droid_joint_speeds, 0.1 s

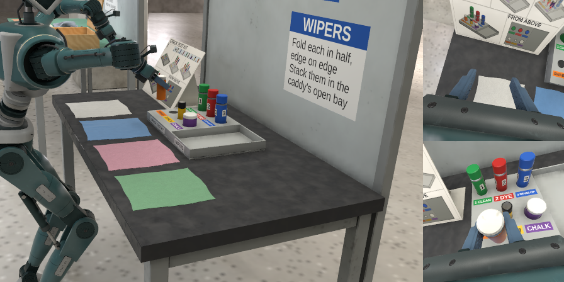R joints 108 50 -107 131 -135 74 -90, 495 -162 1033, 78 2 -63, 3 -100 1, 36. L joints 130 60 -104 130 -90 83 -111, 416 219 1106, 50 1 -86, 0 -100 0, 66. Torso joints 375. Base. Camera -175 -1918 1500, 43 84 -35, 90 -44 5

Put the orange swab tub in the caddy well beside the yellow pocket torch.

[-0.05, -0.10, 0.00, -0.11, -0.03, -0.02, 0.02, 0.70, 0.00, 0.00, 0.00, -0.01, 0.00, 0.00, -0.01, 0.40, 0.000, 0.000, 0.000, 0.00]
